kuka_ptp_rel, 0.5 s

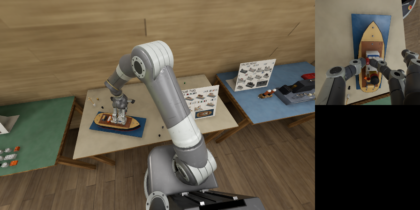R joints -26 39 15 100 -22 52 -132, 487 350 191, -7 2 -100, -95 30 7, 7, tips 0 -16 175, 30 95 177, 0 14 178, -30 95 176. Torso joints 887. Base. Camera 11 149 926, 57 -7 -82, -12 -99 0

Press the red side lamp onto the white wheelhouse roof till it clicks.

PTP_REL {A1 -3.30, A2 3.31, A3 -0.03, A4 -6.10, A5 -0.97, A6 3.49, A7 0.10}
GRIP(0.0)
